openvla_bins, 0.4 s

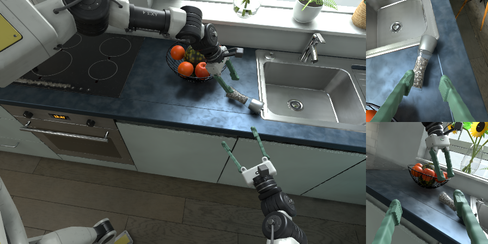R 204 59 745, -31 -78 54, 85 -48 -20, 100. L 202 -160 856, 54 48 69, -44 86 -25, 49. Camera 769, 1 -56 -83

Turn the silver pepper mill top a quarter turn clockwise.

128 128 128 128 128 128 206 125 122 132 132 138 157 101
